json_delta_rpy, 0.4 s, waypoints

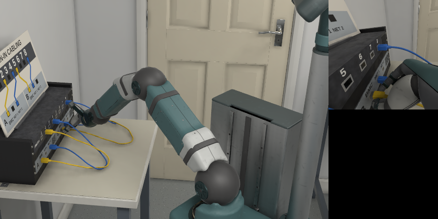R -25 -774 58, 45 -60 -66, -82 -57 -4, 8, tips 15 31 124, 16 62 125, 7 45 62. Base. Camera 920 618 949, -65 -61 -44, -69 72 1

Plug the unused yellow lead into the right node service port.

{"arm": {"position": {"x": -7.6, "y": 12.5, "z": -1.6}, "rotation": {"roll": 0.0, "pitch": 0.0, "yaw": -0.5}, "grip": 0.10, "thumb": {"thumb_x": 0.2, "thumb_y": -0.7, "thumb_z": 0.0}, "index": {"index_x": -0.1, "index_y": 1.3, "index_z": 0.1}, "middle": {"middle_x": 0.0, "middle_y": -2.1, "middle_z": 4.9}}}
